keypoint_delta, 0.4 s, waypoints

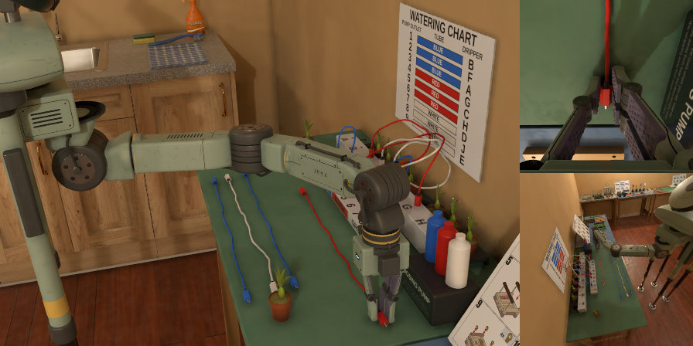R 173 702 854, 1 100 -3, 98 0 20, 13. Base. Camera 720, -3 44 90, 100 6 0

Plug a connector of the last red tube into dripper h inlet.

R475437531550494571524489551
